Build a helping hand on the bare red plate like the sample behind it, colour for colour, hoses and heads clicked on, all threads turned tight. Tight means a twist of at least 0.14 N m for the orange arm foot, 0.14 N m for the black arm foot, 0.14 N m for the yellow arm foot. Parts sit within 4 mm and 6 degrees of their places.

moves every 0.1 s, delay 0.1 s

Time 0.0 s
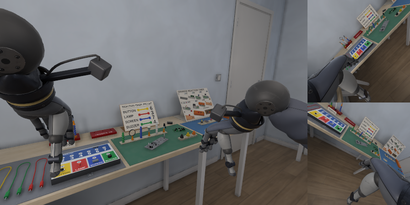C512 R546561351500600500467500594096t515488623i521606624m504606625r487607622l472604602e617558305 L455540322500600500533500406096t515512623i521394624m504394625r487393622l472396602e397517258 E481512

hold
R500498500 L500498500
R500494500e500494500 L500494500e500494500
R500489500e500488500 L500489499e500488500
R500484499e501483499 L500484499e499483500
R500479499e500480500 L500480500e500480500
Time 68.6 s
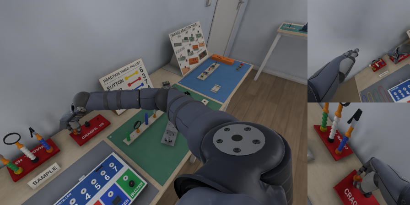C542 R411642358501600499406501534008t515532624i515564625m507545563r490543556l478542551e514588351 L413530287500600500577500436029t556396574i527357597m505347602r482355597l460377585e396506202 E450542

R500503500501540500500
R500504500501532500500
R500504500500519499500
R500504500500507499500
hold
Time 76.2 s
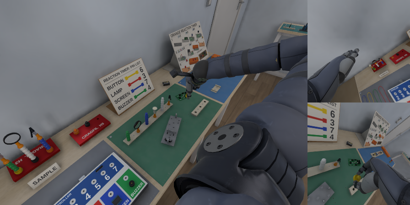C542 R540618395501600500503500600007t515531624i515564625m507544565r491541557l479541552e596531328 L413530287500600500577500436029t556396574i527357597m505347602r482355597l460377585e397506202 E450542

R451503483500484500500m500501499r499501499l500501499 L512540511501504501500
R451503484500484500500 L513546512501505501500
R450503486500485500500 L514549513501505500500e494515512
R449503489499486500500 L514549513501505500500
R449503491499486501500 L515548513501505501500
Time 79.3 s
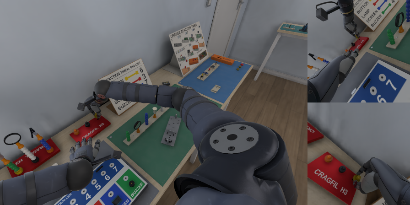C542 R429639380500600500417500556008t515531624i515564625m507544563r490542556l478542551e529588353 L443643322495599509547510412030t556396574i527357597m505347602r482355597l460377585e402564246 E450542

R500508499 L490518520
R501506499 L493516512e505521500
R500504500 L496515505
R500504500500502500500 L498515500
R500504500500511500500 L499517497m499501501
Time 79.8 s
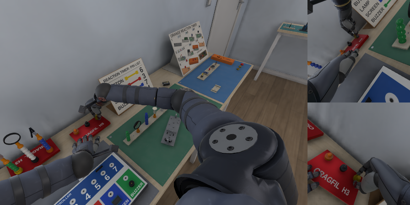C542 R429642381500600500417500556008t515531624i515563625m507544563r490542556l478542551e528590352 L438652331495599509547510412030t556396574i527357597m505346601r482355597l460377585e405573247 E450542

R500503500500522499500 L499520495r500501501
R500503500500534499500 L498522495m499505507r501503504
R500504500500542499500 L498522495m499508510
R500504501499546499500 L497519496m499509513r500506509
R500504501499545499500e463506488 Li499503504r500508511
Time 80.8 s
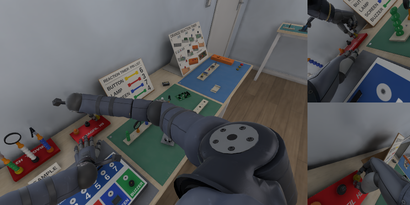C542 R428642381500600501511499599007t515532624i515564625m507544563r490542556l478542551e506596344 L437658331490598517545520413034t556396574i527355595m505340593r482350591l460377585e406579246 E450542

Lm498515517r500511512
Li500500501m498515517r500511513
Rt501519493i504479492m500501499r500501500 Li500498498m498516517r500512513
Rt501515496i503484495 Li501498498m498515516r500513514
Rt500505499i501494499m500499500r500500499 Lm498515515r500514515
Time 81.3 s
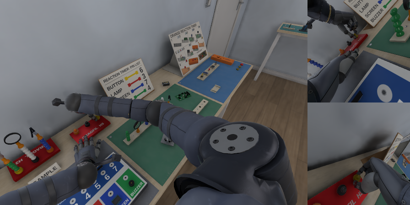C542 R428642381500600501512499599008t515532624i516564625m507545563r490543556l478542551e506596344 L437657331490598518545520413032t556396574i526358598m504342596r482352594l460377585e405579246 E450542

R500504501499499500500t500499500i499501500m500499501r500499500 Li500499499
R500504501499498500500t500498500i499502500 Lm499514514r501514515
R500504501499494499500 Lm499515515
R499503502499477499500 Lm499516517
R498502502499459500500 Lm499517518r501516517
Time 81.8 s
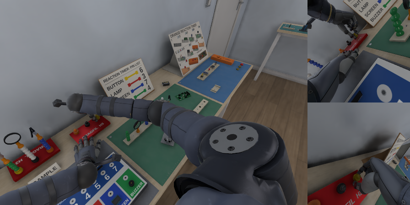C542 R429643381500600500495500600011t515529624i515567626m507544563r490542556l478542551e510596346 L437657331490598517545520413032t556396574i527357597m504341594r482351592l460377585e406579246 E450542

R499502502499450500500e542491516 Lm498518519r501517517
R499501501499449500500 Lm498519520r501518518
R499501501499451500500 Lm499520520r501518518
R498502501499454501500e521483511 Li500499498m499521521r501520519
R496502506499459501500 Li500498498m499521521r501521519
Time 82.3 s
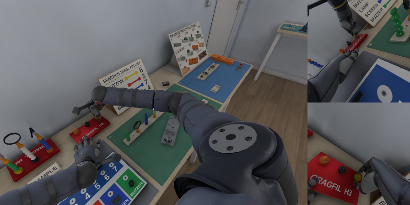C542 R429643381501600500422501563012t515529624i515568626m507544563r490542556l478542551e525592352 L437657331490598517545520413032t556396574i527358598m504342595r482352594l460377585e405579246 E450542

R494502513499464500500 Lm499521522r502521519
R491502517500467500500 Li499498498m499522521r502522519
R490501504500475501500i500501500 Li499497497m499522521r502522519
R491501479t499503499 Li499497496m499523522r502522519
R500501470t501505499 Lr502522519
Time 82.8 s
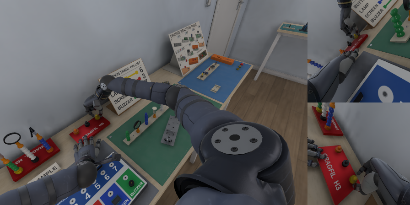C542 R426642383500600501400500510016t511525625i515566625m507544563r490542556l478542551e523586354 L437656331489598518545521413031t556396574i527359600m504343597r482354596l460377585e405579246 E450542

R513501479499499500500t507508499 Li499496494m499524522
R519502504t504505499m500500501r500500501l500500501 Li500498498m499525523r502522519
R513503529t501499500m500499505r500498503l501498503 Li501499498m499526523
R498503534m500500506r500499506l501498505 Li501499498m499527524
R485503528i499494499m500500506r500499505 Li500500499m498527523
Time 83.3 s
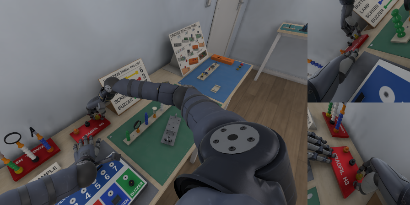C542 R431642383500600500400500508014t515529624i516573626m507544566r490541558l478540553e529587355 L437656332489598518545521413031t556396574i527356597m505344599r483355597l460377585e405579247 E450542

R479503499l500500503e482498498 Li500500501
R485501474r500500502l500500502e500499500
R499501469i499500500m499500502r500500502e515501501 Li500501501m499527523
R513502479t508504500r500500502l500500502e524500502 Lm499528523r502520517
R519502505t504503500m500500502r500500502
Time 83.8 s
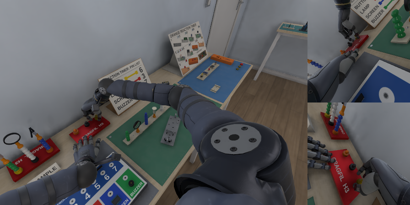C542 R427642376500600500400500508014t514526624i515566625m506544572r490540563l478540557e525587354 L437656332489598519545522413030t556396574i527357597m504345601r482356599l460377585e405579246 E450542

R513503530t501501500m500500502r500500502
R498503534i500499500l501500501 Lr502519516
R486503528t499500500
R479503499i500495499 Lm497528523r501519516
R484502474l500499501
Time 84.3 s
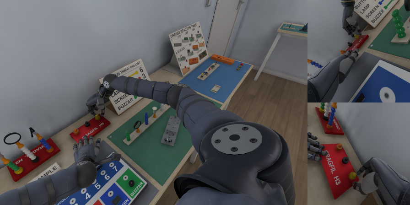C542 R427642385500600499400500509013t515528624i515567626m506543574r490540566l479540559e524586354 L437656332489598519545522413030t556396574i527357597m505345601r482356599l460377585e405579246 E450542

R499501469
R513502480t507505500i500501500 Lr502518515
R519502506
R513502530t501501500
R498503534i500499500
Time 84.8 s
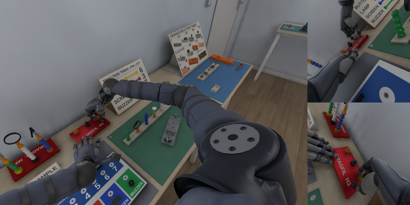C542 R431642378500600500400500508014t515527624i516569626m506544574r490540566l478539560e530587355 L437656332489598518545521413030t556396574i527357597m505345600r482356598l460377585e405579246 E450542

R485503527 Lm498528522
R479503499i500494499e481498499 Lr501517515
R485502474i500498500 Lm498528522r501517514
R499501469 Lm498528522
R513502479i500501500 Lm498529523r502516514
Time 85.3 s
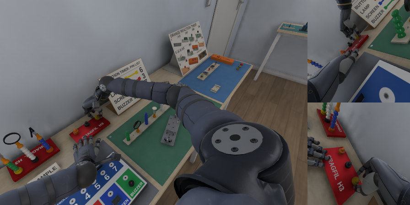C542 R426642379501600500400501509018t511522625i515566625m506544574r490540566l478539560e523586354 L437656332489598519545522413030t556396574i527357597m504346601r482356599l460377585e405579246 E450542

R519502506
R513503530
R498503534 Lr501516514
R485503527i499494499 Lm498530523
R479503498i499494499 Lr501515514
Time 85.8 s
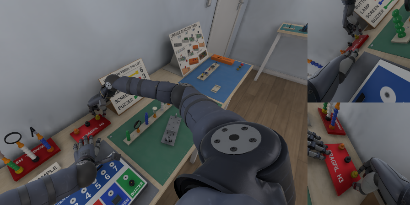C542 R430642386500600500400500509014t515527624i516569626m506544574r490540566l478539560e527586355 L437656332489598518545521413030t556396574i527357597m505345600r483356598l460377585e405579246 E450542

R485502474i500498500
R499501469 Lm498530523r502515513
R513501479e524497503 Lr502515513
R519502506
R512503530i499500500 Lr501514512
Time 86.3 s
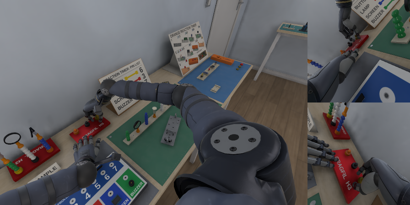C542 R430642376500600500400500509013t515527624i516566625m506544574r490540566l478539560e529586355 L437656332489598519545522413030t556396574i527357597m504346601r482356599l460377585e405579246 E450542

R497503534
R486503528i499496499
R480503499i500495499 Lm497530524r501514513
R485502474i500499500
R498501469
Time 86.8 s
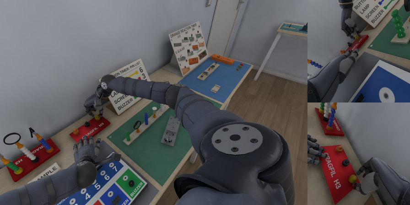C542 R426643383500600500400500509015t512525625i515566625m506544574r490540566l478539560e522586354 L437656332489598519545522413030t556396574i527357597m504345600r482356598l460377585e405579246 E450542

R513502479
R519503506 Lr502514513
R513503530 Lm498530524r502514513
R498502534
R486503527i499494499
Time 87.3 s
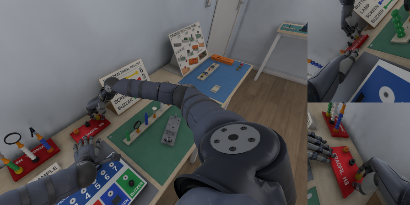C542 R431642383500600500400500508016t515527624i516573627m506544574r490540566l478539560e529586355 L437656332489598518545521413031t556396574i527357597m505345600r483355597l460377585e405579247 E450542

R479503499e481498499
R484502474e499499500
R498501469e516500501 Lm498531524
R513502479i499500500 Lr502513513
R519502506
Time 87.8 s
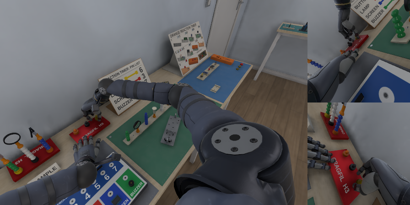C542 R427642376500600500400500509014t514526625i515566626m506544574r490540566l478539560e525586355 L437656332489598519545521413031t556396574i527357597m504345600r482355598l460377585e405579246 E450542

R513503530
R498503534 Lr501513512
R486503527 Lr501512512
R479503499i500495499
R484501474i500499500 Lr501513512
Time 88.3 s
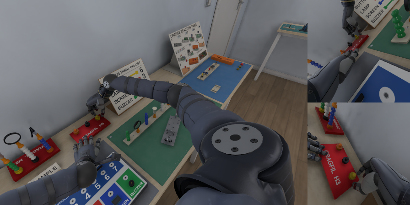C542 R427643385500600500400500509013t515527624i515567626m506544574r490540566l478539560e524585354 L437656332489598518545521413030t556396574i527357597m504345600r482355598l460377585e405579246 E450542

R499502469
R513503478
R518502504t505504500
R513502529t501501500 Lm498530524r502513511
R501502531e491495501
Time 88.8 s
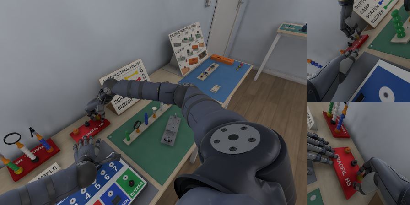C542 R431642378500600500400500508014t515527625i516568626m506544574r490540566l478539560e530586355 L437656332489598518545521413030t556396574i527357597m504345600r482355598l460377585e405579246 E450542

R493502522i499497499 Lr501512511
R490504503i499493498 Lr500513512
R494504492i500498499
R497503492
R498503496
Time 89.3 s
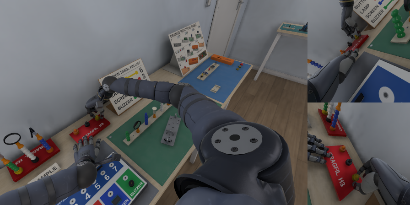C542 R429643382500600500400500509013t515528625i515567625m506544574r490540566l478539560e526585355 L437656332489598518545521413031t556396574i527357597m504345600r482355597l460377585e405579246 E450542

Ri500499500
hold
Lr502513513
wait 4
R498504503
R497505504i500499500
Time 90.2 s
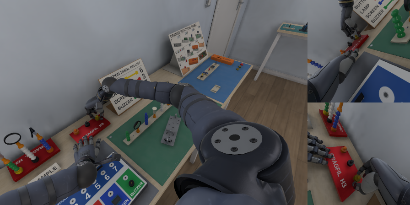C542 R429643381500600500400500509013t515528625i515567625m506544574r490540566l478539560e526585355 L437656332489598518545521413031t556396574i527357597m504345600r482355597l460377585e405579246 E450542

hold
Rt499500500
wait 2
R493504513i499500500
R489503518t498501499
R489503497500500500500
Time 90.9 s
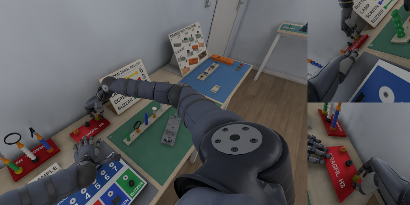C542 R427643385500600500400500509014t516525625i515565625m506544574r490540566l478539560e521585354 L437656332489598518545521413031t556396574i527357597m504345600r482355597l460377585e405579246 E450542

R494503473i500501500
R508503473t504504500
R517502486t511506501
R516503513t505508499i502485498l500500499
R508503530t503515496i505471494m500500498r500500498l501501498
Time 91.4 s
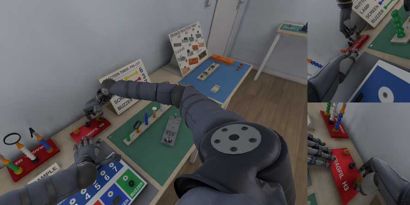C542 R430643378500600501400499510019t514527624i513579627m506544574r490540566l478539560e529586355 L437656331489598519545522413031t556396574i527357597m505345600r482355597l460377585e405579246 E450542

R497503522t503524491i507463488m500500497r500500497l501500497
R487503502t499494501i500498499m500500501r500500501l500500501
R489503491i497513503l500500502 Lr502513512
R494503487t499485504i493517504e502498501
R499505491t505489503i496506501 Li500499500
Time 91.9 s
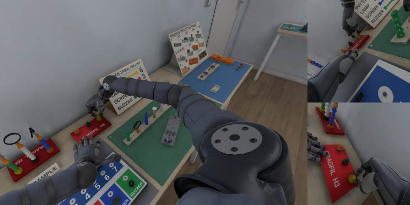C542 R428643384500600501400500509002t511535622i518561624m506543573r490540566l479539559e525586354 L437656331489598519545522413030t556396574i527357597m505345600r482355598l460377585e405579246 E450542

Rt508492502i498500500
Rt511493502i500498500
Rt511496502 Li500499499
Rt510499501 Li499500500
Rt509502501
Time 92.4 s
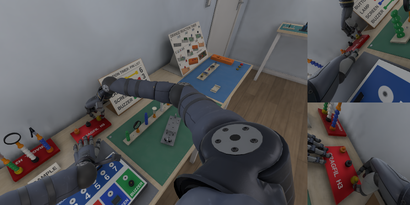C542 R428643382500600501400500509018t513522625i515567625m506543574r490540566l479539560e526585355 L437656332489598519545522413031t556396574i527356596m504345600r482355598l460377585e405579246 E450542

R499505500t506503500
R502505498t505505500
R504505496t504505499
R503505497t503505499
Rt501503499 Li500501500
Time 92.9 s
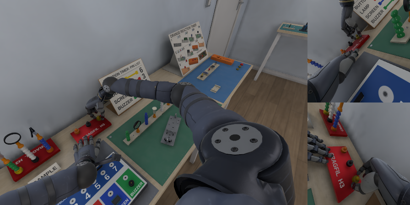C542 R430643381500600500400500509015t519525625i515567626m506543574r490540566l479539560e528585355 L437656332489598519545522413031t556396574i527356596m505345600r482355598l460377585e405579246 E450542

Rt499502499
R499505501t497501500 Li500500499
Rt495499500 Li500501501
Rt495499500
Ri500496500 Li500500501
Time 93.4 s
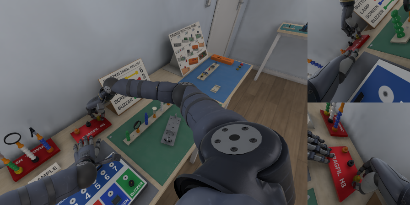C542 R430643380500600500400499509012t518528624i515566625m506543574r490540566l479539560e528585355 L437656332489598519545521413031t556396574i527357596m505345600r482355598l460377585e405579246 E450542

R500505503500501499500t498500500i500495500 Li500501501
R500506504i500495500 Li500500501
R500506503499502499500i501494500
R500507503499505499500t500507498i501494498 Lm497531524
R500507503500516499500t501518495i502484494m500500497r500500497l500500498
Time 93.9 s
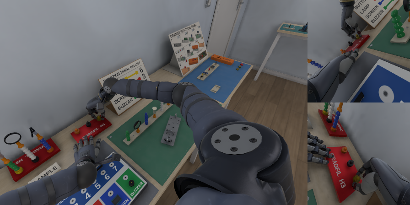C542 R430643381499600500401499512011t515527625i516563626m506543574r490540566l479539560e528585355 L437656332489598519545521413031t556396574i527356597m505345600r482355598l460377585e405579246 E450542

R501507503500529498500t502528490i504476489 Li500500499
R501506503500535499500t504529490i505474489m500500497r500500497l501500497
R501506505500536499500t506528490m500500497r500500497l501501497
R502506505500537499500t510528490i505475489m500500497r500500497 Lr502512511
R502506504500538499500m500500497r500500497l500500498 Li500498497m496530524
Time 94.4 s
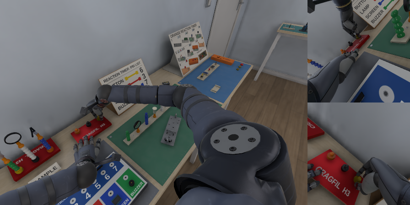C542 R430643381500600500422500562008t508529624i516560625m506544570r490540562l479540556e529587355 L437656332490598519544521413030t556396574i527358599m505345600r482355598l460377585e405579247 E450542

R503506504500537499500t514528490i504477490m500500497r500500497l500500498 Li500498496
R503506504500535499500 Li499498496
R503506503500523499500t517528490i502477490m500500497r500501497l500501498e486504496 Li499497495
R501506502t518526490i498476489m500500497l500501498 Li500497495
Li500496493
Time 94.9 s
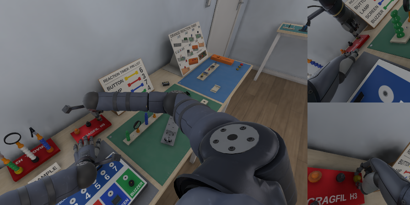C542 R430643381499600500464499593004t506532623i522559625m506544565r490541558l478541553e521591352 L437656332490598519545521413030t556396574i526358599m504345600r482355597l460377585e405579246 E450542

Rt521526490i501476489m500501498r500501499l500501498 Li500496492
Rt523528489i503477490 Li500495491
Ri504479491r499501499 Li500495491
Li500501501
Ri501477489r500501499 Li500505507
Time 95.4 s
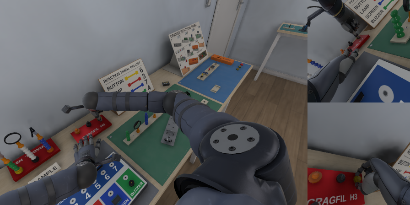C542 R430643381499600500464499593006t508531623i522559625m507545563r490542556l478542551e520591352 L437656332489598519544521413033t556396574i527352589m504345600r482355597l460377585e405579246 E450542

Rt514521493i495476489 Li500505508
Rt504507499i498493498
R501507503499500499500t501499500i502500500r500499500 Li500500501
R500507502499499499500t501498500i502502500
R500507502500495499500t501497500i501503500
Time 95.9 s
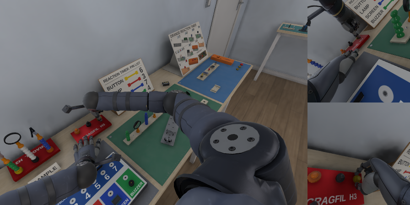C542 R430643381499600500463499593008t507529623i523560625m507545563r490542556l478542550e520591352 L437656332489598519545521413031t556396574i527357597m504345600r482355597l460377585e405579246 E450542

R500506502500479499500i501503500
R500505501499462499500t503497500i499504500m500499502r500499502l500499501
R500505501499456499500
R499504501499457500500t506500501i492504501m500499511r500499510l501498509e515484508 Lr503511512
R499504501499460500500t505510499i494497499m500500509r500499508l501498508e508484507
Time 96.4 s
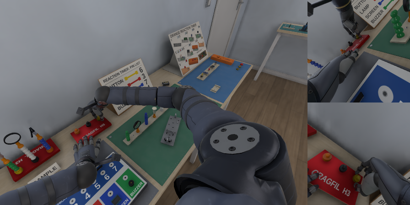C542 R430643381500600500420500559013t511526623i522564625m507544565r490541558l478541552e528588354 L437656332489598519545521413031t556396574i527357597m504345600r482355597l460377585e405579246 E450542

R499504502500463500500t505526493i498481493m500500504r500500504l501499504e501491504
R499505503500467500500t505537484i504467484m500500497r500500497l500501498
R498504503499479500500t503528489i504475490r500500497l501501497 Lm497531524r502511511
R498504502499492500500t499519493i502483494m500500497r500500497l501501498
Rt495510497i497491497m500500497r500500497l501501498
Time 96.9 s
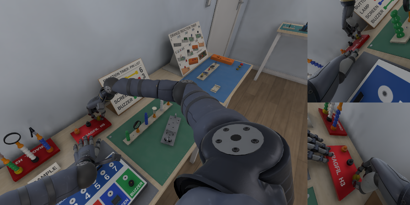C542 R431643381500600500400500510005t519532623i525561624m507543569r490540562l479540556e528583356 L437656332489598519545522413031t556396574i527357597m504345600r482355598l460377585e405579246 E450542

Rt498510497i492495498m500500497l500500498 Lr503511511
Rt500508498i497496499m500500497r500500497l500500498
Rt502506499i499499500m500500497r500501497l500500498 Lr502511510
Rt502503500i499501500m500501498 Li499500500
R499504509t502502500i499502500m500501500r499502500
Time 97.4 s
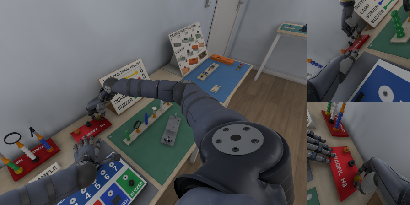C542 R431643380500600500400500509008t515530624i517563625m507544565r491541558l479540553e528583356 L437656332489598519545521413031t556396574i527357597m505345600r483355598l460377585e405579247 E450542

R499504510t500501500i499502500m500500502r499501502l500500501 Lr502512510
Rt497501499i499501500m500500504r500500503l500500502
Rt496500499i500501500m500500504r500499503l500499503 Lm496530524
Rt497501499m500500503r500499503 Li500500499r502513512
Rt499506499i500497499 Lr502512511
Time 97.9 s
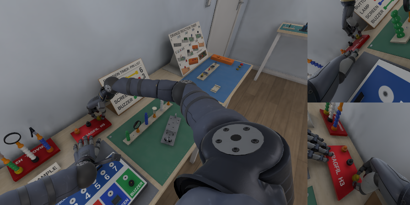C542 R431643382500600500400500509011t516529624i516566625m507544568r490541561l478540555e528583356 L437656332489598519545521413031t556396574i527357597m504345600r483356597l460377585e405579246 E450542

Rt500512497i501491498m500500499r500501500
Rt501521494i502483495m500500498r500501498l500501499 Lr502512512
Rt501523492i503480493m500500497r500500497l501501498 Li500500501
R498505501500501500500t501526490i503478491m500500497r500500497l501501498
R498505499500502500500t502526490i504477491m500500497r500501497l501501498 Lr502511511
R498505499i504477491l500501498
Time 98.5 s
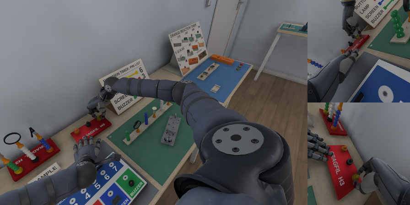C542 R431643382500600500400500510007t516531624i516563624m507544566r490541559l479540554e528583356 L437656332489598519545521413031t556396574i527356597m504345600r482356598l460377585e405579246 E450542

R497506500499503500500m500501498r500501498
R497506499499513499500
R497506499500523499500
R498506500500528500500
R498506501499529500500t507526490r499501499l500500499 Lm497531524
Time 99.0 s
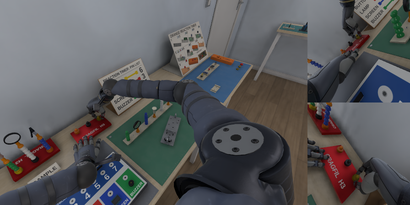C542 R431643382500600501404500529007t513531624i518563624m507545563r490542557l478541552e529583356 L437656332489598519545521413031t556396574i527356597m504345600r482355597l460377585e405579246 E450542

R498506501499529500500
R498506501500529500500t511526490
R498506501500529499500
R499506501500527499500t516526490e486506496
R499506501500517499500e490502498 Lr502511511
